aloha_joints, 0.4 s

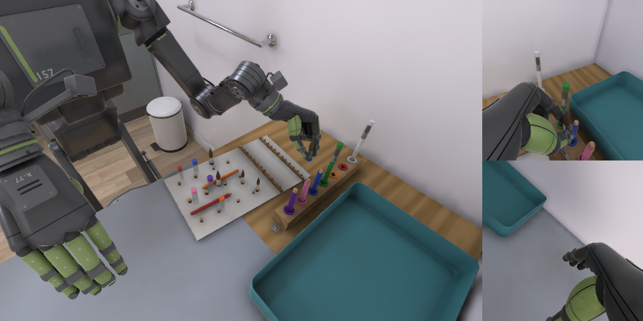R joints 73 34 -57 109 -132 99 -122, 524 -131 245, 0 0 -100, 100 0 0, 96, tips 15 -12 123, 21 106 124, 4 106 125, -13 107 122, -28 104 102. L joints 30 17 -8 106 -10 -90 86, 598 311 170, 60 -20 -77, -33 -94 -1, 0, tips 15 -37 124, 16 -58 125, 7 -45 63, -10 -43 56, -22 -42 51. Torso joints 425. Base. Camera 769 -98 570, -48 49 -73, 70 71 2
[0.523, 0.296, -0.136, 1.843, -0.179, -1.573, 1.504, 0.00, 0.015, -0.037, 0.124, 0.016, -0.058, 0.125, 0.007, -0.045, 0.063, -0.010, -0.043, 0.056, -0.022, -0.042, 0.051, 1.270, 0.598, -0.989, 1.898, -2.296, 1.729, -2.135, 1.00, 0.015, -0.012, 0.123, 0.021, 0.106, 0.124, 0.004, 0.106, 0.125, -0.013, 0.107, 0.122, -0.028, 0.104, 0.102, 0.425, 0.000, 0.000, 0.000]

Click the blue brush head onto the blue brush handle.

[0.691, 0.209, -0.206, 1.608, -0.382, -1.711, 1.662, 0.00, 0.016, -0.048, 0.121, 0.018, -0.047, 0.121, 0.007, -0.045, 0.062, -0.010, -0.044, 0.055, -0.022, -0.042, 0.051, 1.268, 0.599, -0.990, 1.900, -2.298, 1.728, -2.134, 1.00, 0.015, -0.012, 0.123, 0.021, 0.106, 0.124, 0.004, 0.106, 0.125, -0.013, 0.107, 0.122, -0.028, 0.104, 0.102, 0.426, 0.000, 0.000, 0.000]
